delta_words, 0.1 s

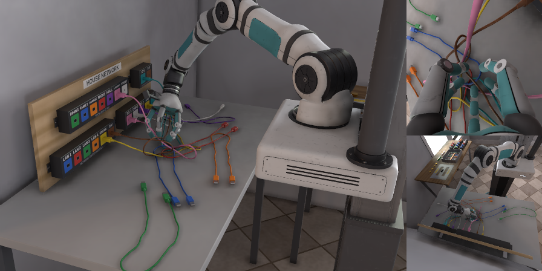R -126 659 1434, -17 79 -59, 21 61 76, 44, tips 0 -30 147, 28 -9 147, 18 24 147, -17 24 146, -28 -9 147. Base. Camera 707, 1 41 91, 100 -3 0

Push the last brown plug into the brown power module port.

R down 8 away 1 tipaway 0 open 1t500501499i500501500m500500500r500500500l500500500 B500500500
